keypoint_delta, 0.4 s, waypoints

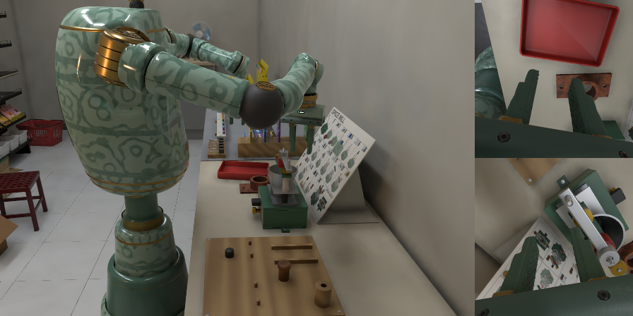R 174 357 1056, 0 100 1, -93 0 36, 36. L 0 390 1466, 0 100 0, 98 0 -21, 34. Base. Camera 1431, 0 34 94, 100 0 0

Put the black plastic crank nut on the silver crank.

R520500460501500531497500466 L501500468501498478500500472 B500500500
